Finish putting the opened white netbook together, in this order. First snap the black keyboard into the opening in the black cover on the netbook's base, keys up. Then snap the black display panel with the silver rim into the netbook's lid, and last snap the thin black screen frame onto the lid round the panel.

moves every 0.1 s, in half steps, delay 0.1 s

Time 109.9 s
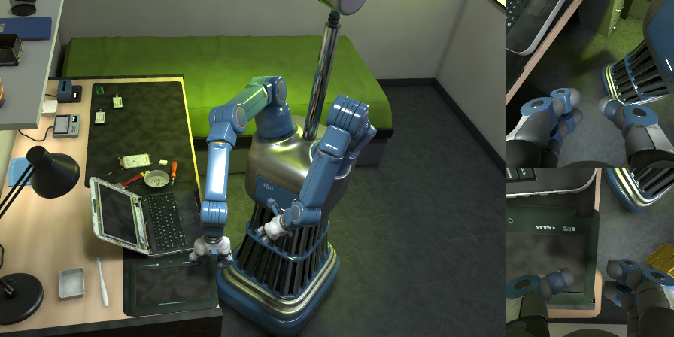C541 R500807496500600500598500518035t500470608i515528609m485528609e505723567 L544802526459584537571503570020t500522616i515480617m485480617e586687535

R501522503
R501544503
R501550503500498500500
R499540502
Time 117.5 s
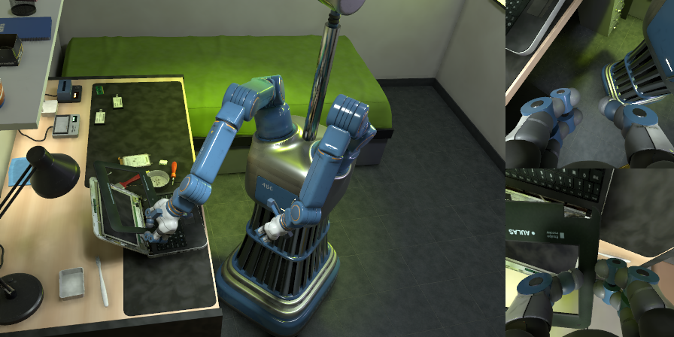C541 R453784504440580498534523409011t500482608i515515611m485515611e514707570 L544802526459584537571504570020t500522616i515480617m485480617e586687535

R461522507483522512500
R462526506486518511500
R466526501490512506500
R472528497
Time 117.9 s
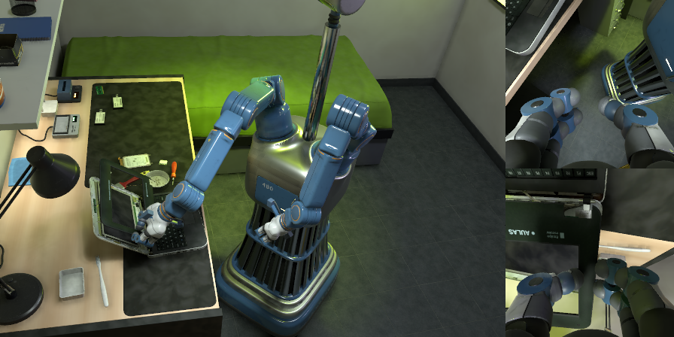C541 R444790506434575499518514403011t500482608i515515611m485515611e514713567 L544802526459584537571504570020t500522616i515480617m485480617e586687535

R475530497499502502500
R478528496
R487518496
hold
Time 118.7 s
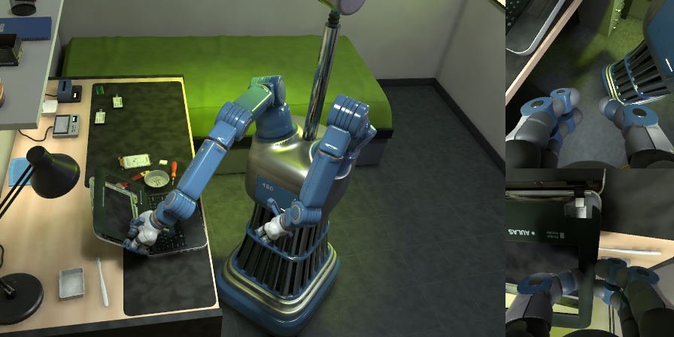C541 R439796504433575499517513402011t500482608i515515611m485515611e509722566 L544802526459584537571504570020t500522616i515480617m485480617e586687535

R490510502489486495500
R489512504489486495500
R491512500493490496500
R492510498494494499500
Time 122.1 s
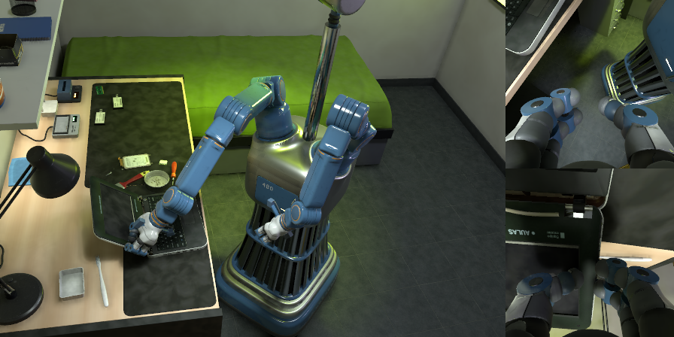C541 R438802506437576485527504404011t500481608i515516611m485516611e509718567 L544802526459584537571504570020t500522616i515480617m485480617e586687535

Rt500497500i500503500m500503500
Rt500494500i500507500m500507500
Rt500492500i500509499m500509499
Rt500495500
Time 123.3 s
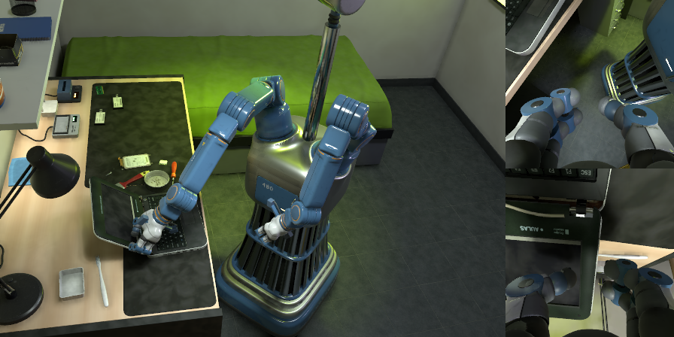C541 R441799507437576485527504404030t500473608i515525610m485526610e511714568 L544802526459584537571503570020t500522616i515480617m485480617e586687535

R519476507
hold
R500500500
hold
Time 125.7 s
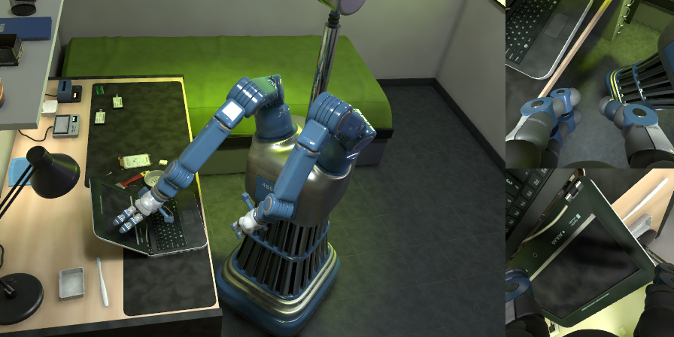C541 R437793524438576483463452421115t500416607i515584609m485583609e518703571 L522800530460584537570502571020t500522616i515480617m485480617e575690539

R484494537464542491500 L402492518500498500500
R484494537465542489500 L403494516500498500500
R484494537465540489500 L408498515500498500500
R482498536467540490500 L420502514500498500500
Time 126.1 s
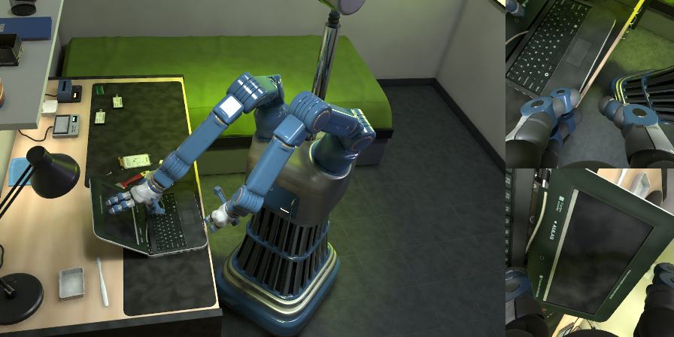C541 R433792532438576482438438452115t500416607i515584609m485584609e518700572 L500799534460584537569501572020t500522616i515480617m485480617e562694545

R480504526475532492500 L444514510502498501500
R479512514482522496500 L466528505502498501500
R479522503490510497500 L484538501
R477528497 L496542500
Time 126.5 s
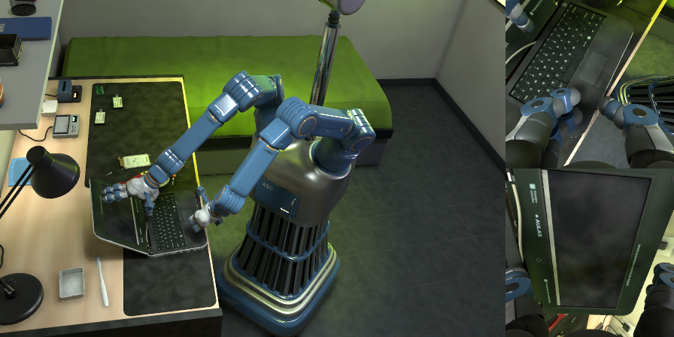C541 R429793537438576481427435478115t500416607i515584609m485584609e515700573 L489804535460584537569500573020t500522616i515480617m485480617e554702548

R484518496 L500536500
L502528501
L502520501e491514500
L502516501
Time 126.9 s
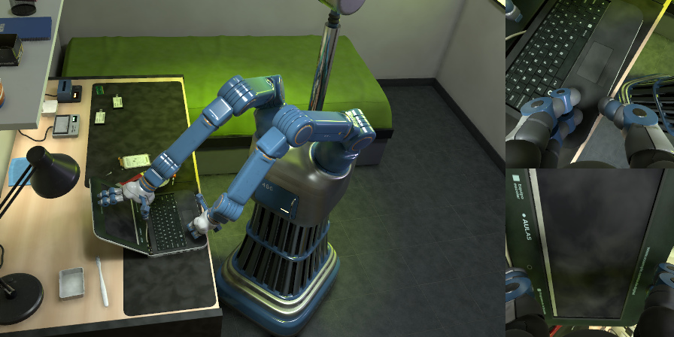C541 R426797536438576481427435478115t500416607i515584609m485584609e511704573 L489811535460584537568500573019t500522616i515480617m486480617e553707545

L500514504m498499501
Lm497498502
hold
Lm496496503
R497502501
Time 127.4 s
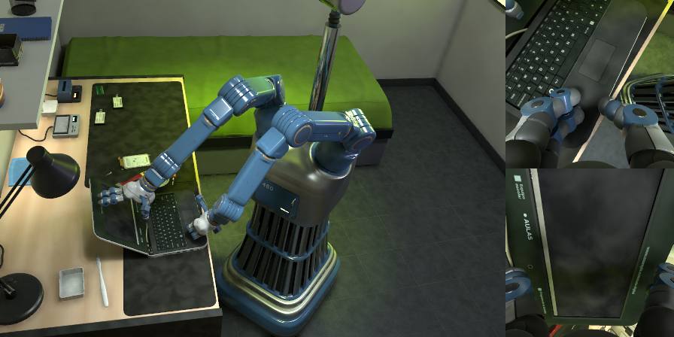C541 R426797536438576481427435478115t500416607i515584609m485584609e511703573 L489811535459584536568502573018t500522616i515480617m488482616e552708546

R495506497 Lm495495503
R489508495 Lm495495504
R488508496 Lm494494504
R490506497
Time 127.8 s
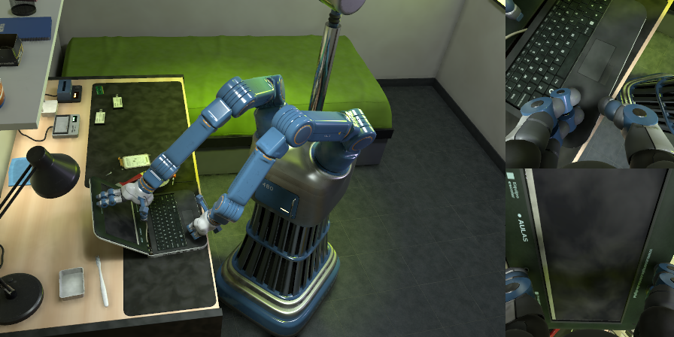C541 R425798535438576481427435478115t500416607i515584609m485584609e510705572 L489811535459584536568502573018t500522616i515480617m488482616e552708546

R493502496 Lm493493504
R493498496
R494498499 Lm492492504
hold
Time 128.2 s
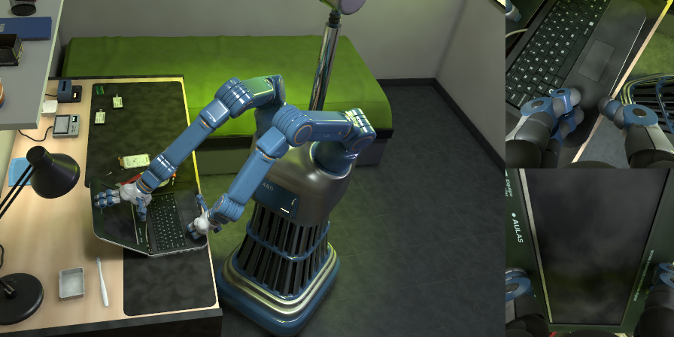C541 R424798535438576481427435478115t500415607i515584609m485584609e509706572 L489811535459584536568502573019t500522616i515480617m487481616e552708546

Lm491491504
hold
R498502499i500499500 Lm491491504
R496504498t500501501 L503518504m490490504
R495508497 L503524504
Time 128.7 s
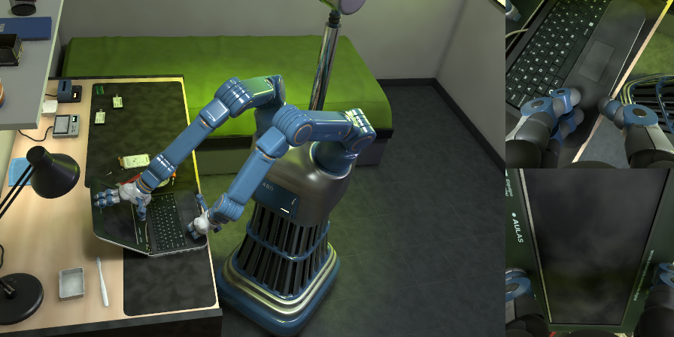C541 R424798535438576481427435478115t500415607i515584609m485584609e508706573 L489811535459584536568502573019t500522616i515480617m486481616e552708546

R490512497 Lm490489504
R487516496t500502501m500499501 L502524505
R485520495i500499501 Lm488488505
R482524496t500503502i500498502m500498502
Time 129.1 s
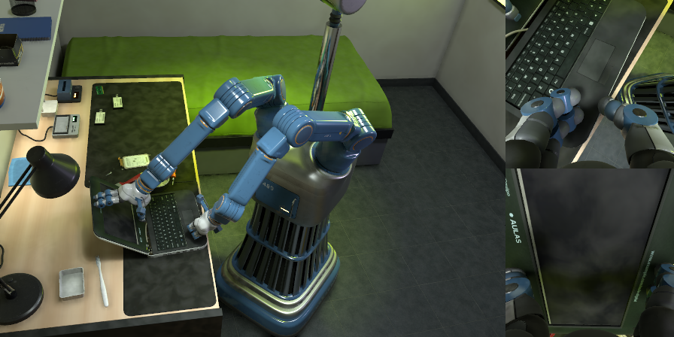C541 R423798535438576481427435478115t500414606i515584608m485584608e508707573 L489811535459584536568503573019t500522616i515480617m488481616e552708545

Rt500506505i500495504m500495504 Lm487488505
R482522496t500511508i500491506m500491506
Rt500516511i500487508m500487508 Lm486488505
Rt500515510
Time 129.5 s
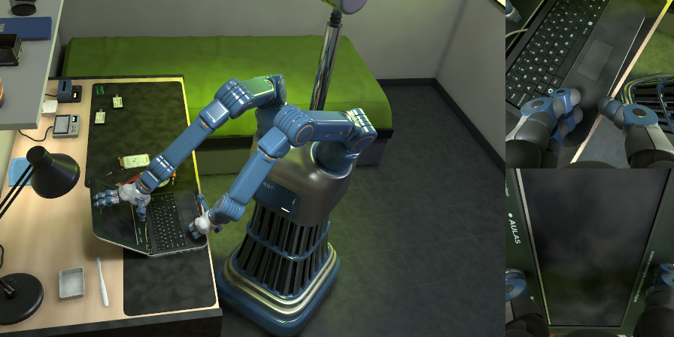C541 R423798535438576481428435478115t500414606i515583609m484583609e507707572 L489811535458584536568503573019t500522616i515480617m488480617e552708545

Rt500513509i500489506m501489506 Lm485488504
Rt500511508i500491505m501491505
Rt500509506i500493504m501493504 Lm484487504
R486522497t500508506i500494504m501494504
R487518498 Lm483487504
R492514498t500509507
R494510499t500510507i500492505m500492505 Lm482486503
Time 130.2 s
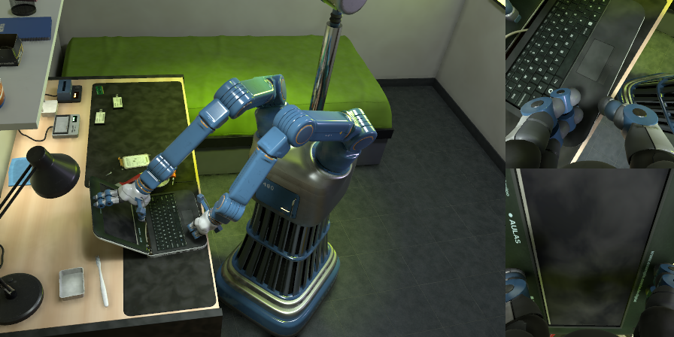C541 R423798535438576481427435478115t500414605i515583609m484584609e507707572 L489811535458584536568503573019t500522616i515480617m488481617e552708545

R496506500t500509507i500493505m500493505
R497504501t500508505i500494504 Lm481485503
R498508499t500505504i500497503m500496503
R498510499t500503502i500499501m500498501 Lm480484504
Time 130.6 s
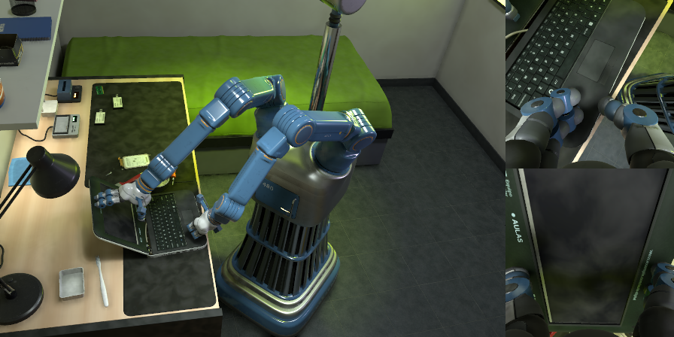C541 R424798535438576481427435478115t500417608i515581611m485581611e508706573 L489811535458584536568503573019t500522616i515480617m487481616e552708545

R498510499t500501501m500499500
Ri500500499m500501500
Rt500499500m500501500 Lm480483504
hold
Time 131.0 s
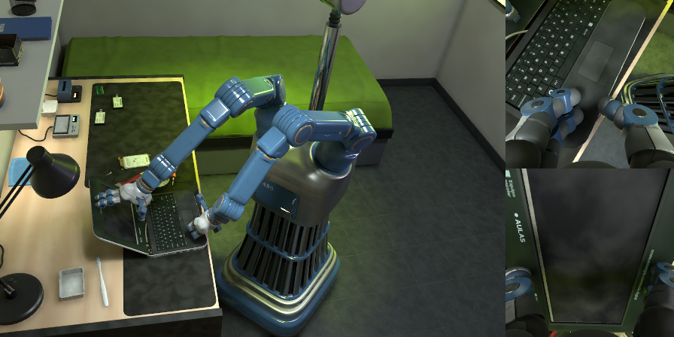C541 R424798535438576481427435478115t500418609i515582610m485582610e508706573 L488811535459584536568503573019t500522616i515480617m486481616e552708545

Rt500499499i500501500 Lm479483503
R496506498t500499499m500500499
R496502498 Lm479482503
R496500498
R495500497
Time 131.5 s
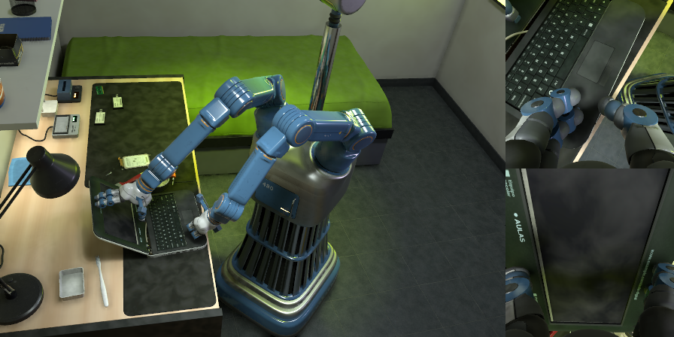C541 R424798535438576481427435478115t500417608i515583610m485582610e508706573 L488811535459584536568503573019t500522616i515480617m486481616e552708545

Lm479481504
Lm478481504
hold
L504526502m478480503
hold
Lm478479503
R496504498
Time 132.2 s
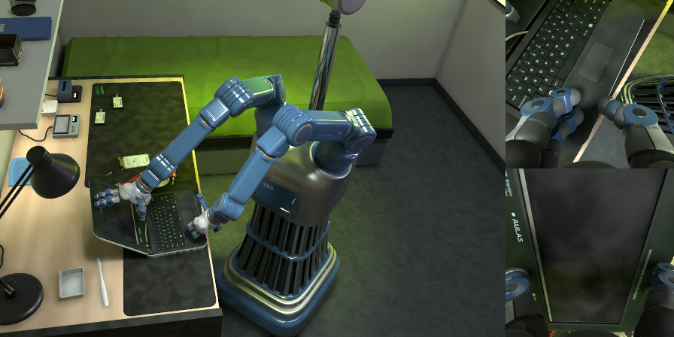C541 R423798535438576481427435478115t500416608i515583610m485582609e508706573 L488811535459584536568503573019t500522616i515480617m485481617e552708546

R495506497
Lm478478503
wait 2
R493502496 Lm478477503
R489500495
R491500496
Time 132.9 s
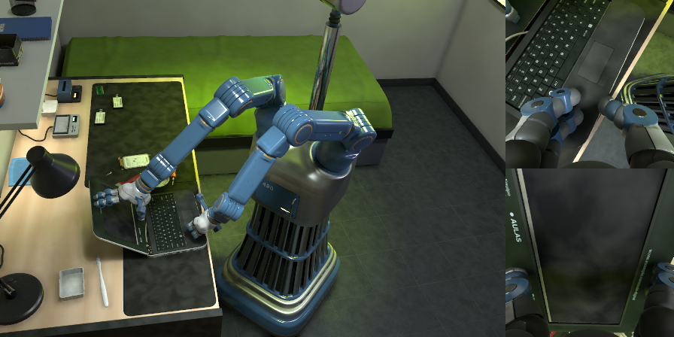C541 R423797535438576481427435478115t500416607i515583610m485582609e508706573 L488811535459584536568503573019t500522616i515480617m485481617e552708546

hold
Lm479477502
Lm479476502
hold
R493506496
R487514494
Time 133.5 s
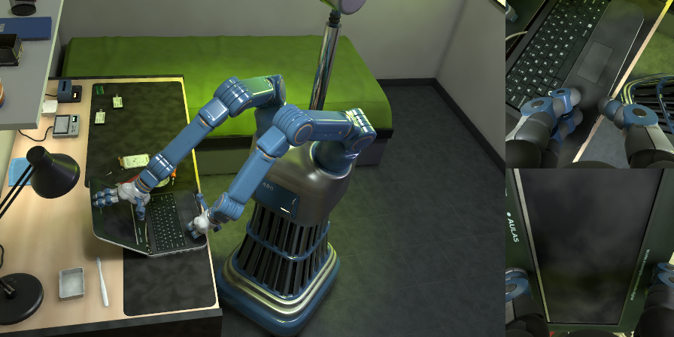C541 R423797535438576481427435478115t500416607i515583610m485582609e508706573 L488811536459584536568503573020t500522616i515480617m485479617e552708546

R483520494
R481526493
R479530492m500499501 Lm479479503
Rt500504504i501497502m501498502
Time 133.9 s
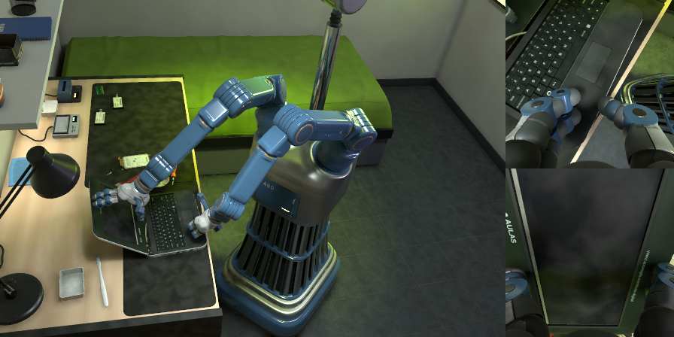C541 R422798534438576480428435478115t500414606i515583609m484583609e507707573 L489811536458584536568503573021t500522616i515480617m485477617e552708546

R483526494t500506505i501496503m501497503
R487522496m501496503 Lm479481502
R488518496
R492512498t500504503i500497502m500497502 Lm479481502
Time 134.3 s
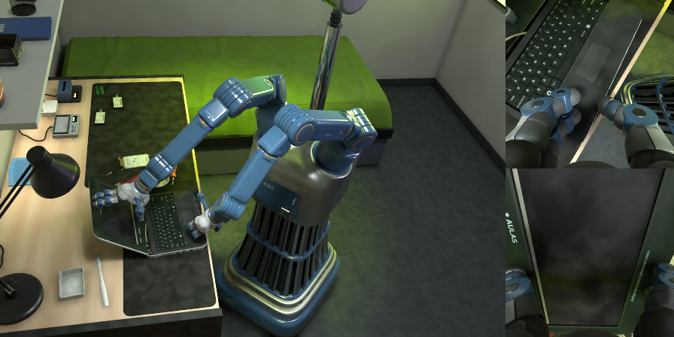C541 R422798534438576481427435478115t500415607i515583609m484583609e507707573 L489810536458584536568503573021t500522616i515480617m485478618e552708546

R496508498t500503502m500498501
R500502500i500498501m500499501 Lm479481503
R506494501t500501501i500499501
R514482503
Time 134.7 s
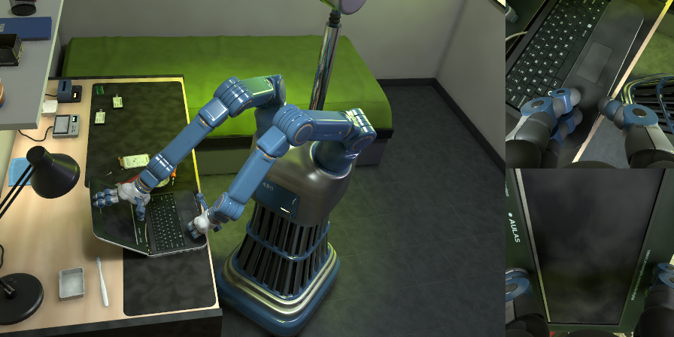C541 R423797535438576481427435478115t500417608i515582610m484582610e508706573 L488811535459584536568503573020t500522616i515480617m485480617e552707546

R524468505t500498499i500501499m500501499
R533458510 Lm479478503
R530464508
R514484503
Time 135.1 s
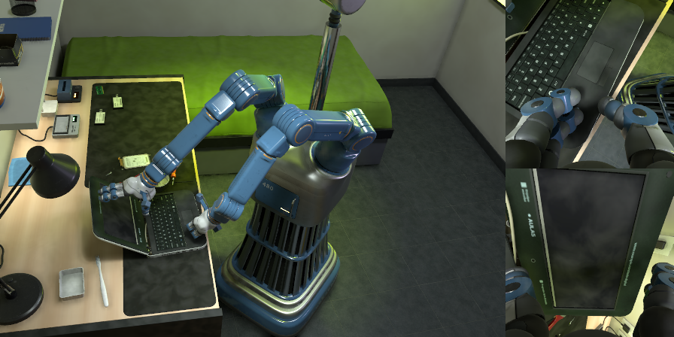C541 R428790536438576481427435478115t500416608i515582610m484582610e513699575 L488811535459584536568503573019t500522616i515480617m485480617e552707546

hold
hold
Lm479478503
R501496516501500498500t500505504i500494504m500494504 L504526502
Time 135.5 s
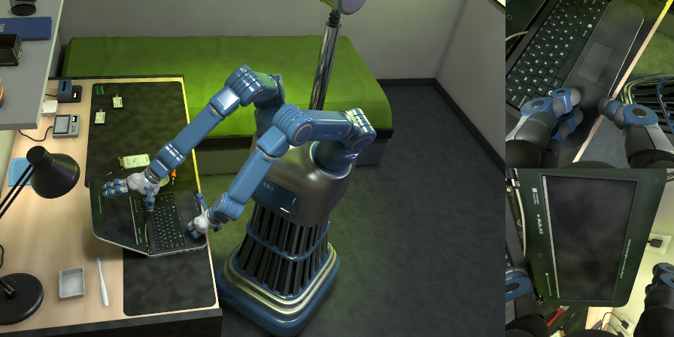C541 R430788537438576481427435478115t500416607i515583609m484583609e515697575 L488811535459584536568503573019t500522616i515480617m485480617e552707546

R506484550503500495500t500511507i500489507m500489507 L502522501502500496500
R511474577503500490500t500512508i500489508m500488508 L502518501
R514474585503500490500t500505503i500496502m500496502 L503514499503500499500m479477502
R512474584503500490500t500501501i500498501m500500501 L502510496m481478502
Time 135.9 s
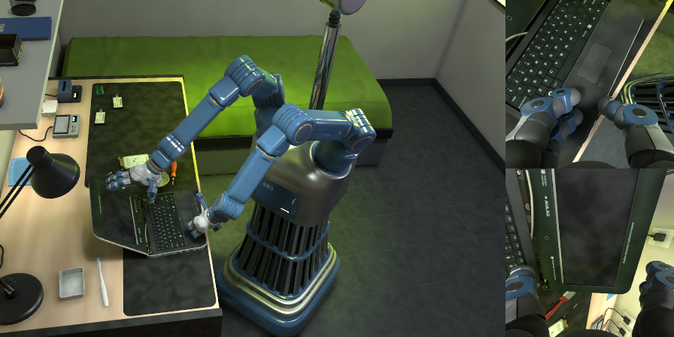C541 R432785547441578482425438477115t500424613i515576614m484575614e514689582 L488810536459584535569503573020t500522616i515480617m483480618e552707546

R511474581505500489500t500503502i500495502m500497502 L501508494501498498500
R513474582504500488500t500509504i500489504m500493503 L501502494m482479501
R515474583503500490500t500503502i500499500m500496502 L502496496500500500500m484481501
R513472582504502491500 L502486496m488485500
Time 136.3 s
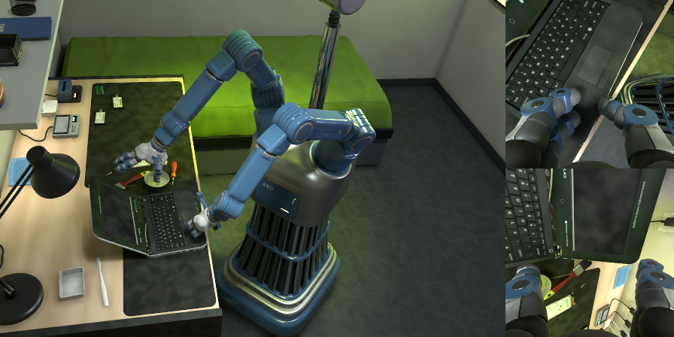C541 R435779565447583483420444476115t500428615i515568619m484572617e511677597 L488809536458584535568503573022t500522616i515480617m477474619e552706546

R513472582504502491500t500498499 L502470496m493490500
R514474585503500490500 L513460495m504503500
R515472588503500490500 L538462492m512514498
R511478568504500493500 L563472485m514516497
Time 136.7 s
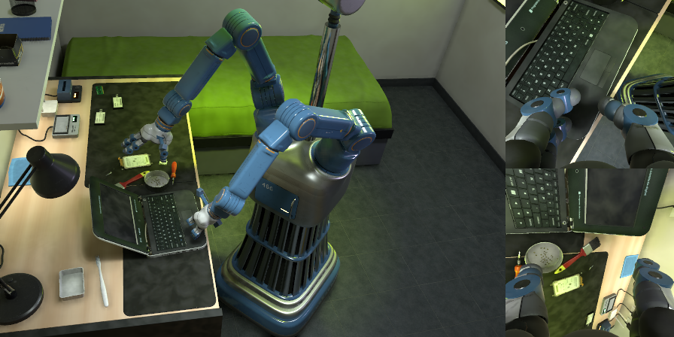C541 R438773581452586485417450475115t500429616i515567620m484571617e511668615 L488804535458584536568503573028t500522616i515480617m468462620e555701547

R505490529502500496500 L585482477m511513497
L596490474m507507498e554466480
L597492475m504504499e554468482
L598490477e555472483
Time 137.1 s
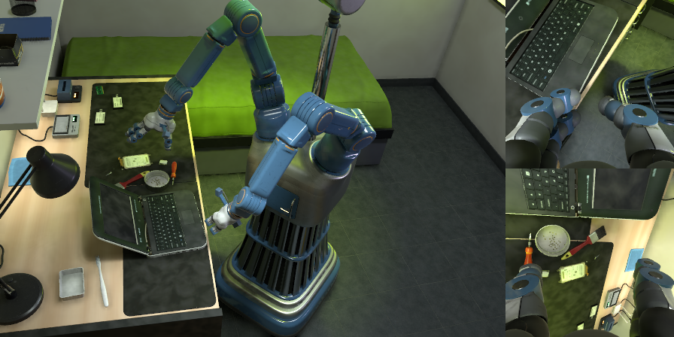C541 R439770592456589486415454474115t500428616i515567619m484571617e511665624 L506799530458584535568503573021t500522616i515480617m482478618e566693543

L599490475
R502500501 L576494482
L536496491
hold
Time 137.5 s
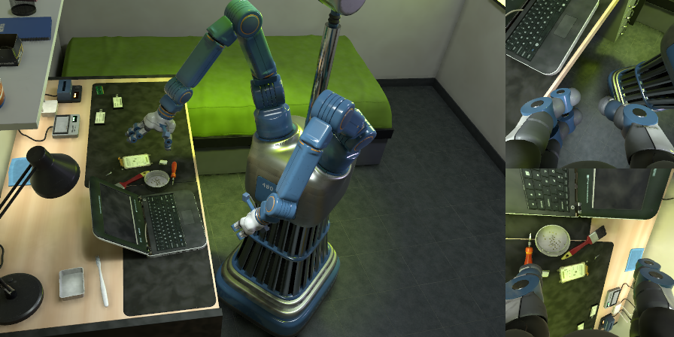C541 R439770592456589486415454475115t500428616i515568619m484571617e511666624 L526797525458583536568503573020t500522616i515480617m484479617e577688540

hold
hold
hold
hold
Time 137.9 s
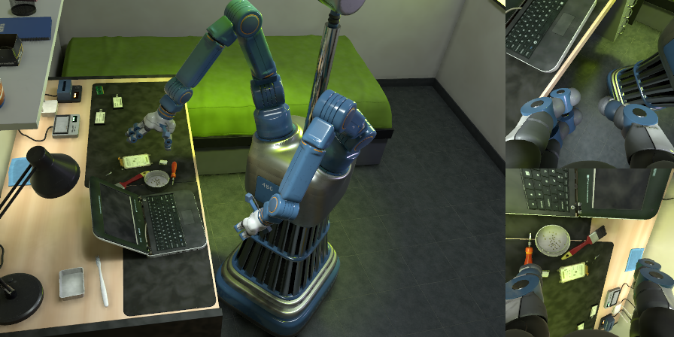C541 R439770592456589486415454475115t500428616i515568619m484571617e511666624 L527797525458584536568503573020t500522616i515480617m484479617e578688539

R501498503
R504496502
R504498502
hold
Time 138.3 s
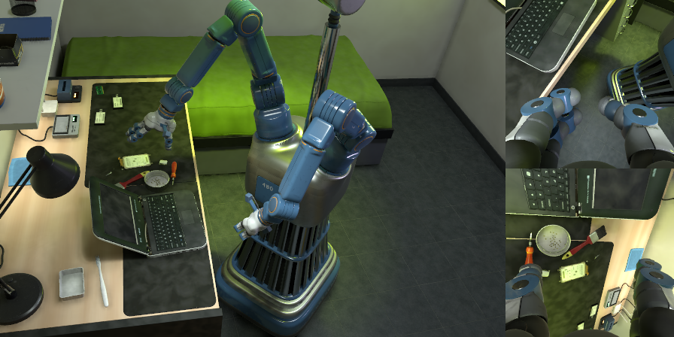C541 R440769592456589486415454474115t500428616i515568619m484571617e511665625 L527797525458584536568503573020t500522616i515480617m484479617e578688539

hold
hold
hold
hold
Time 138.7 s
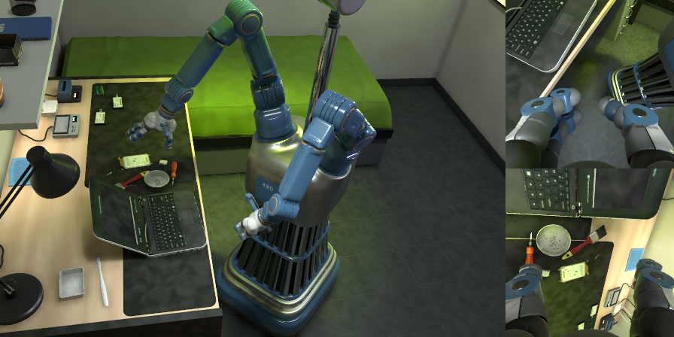C541 R440769593456589486415454475115t500428616i515569619m484571617e511665625 L527797525458584536568503573020t500522616i515480617m484479617e578688539

hold
hold
hold
hold
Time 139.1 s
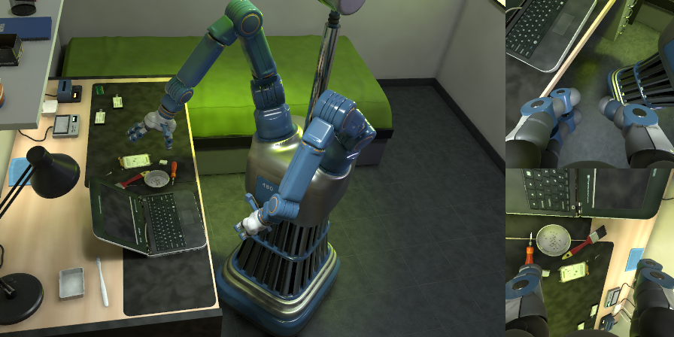C541 R440769593456589486415454475115t500428616i515569619m484571617e511665625 L527797525458584536568503573020t500522616i515480617m484479617e578688539

done
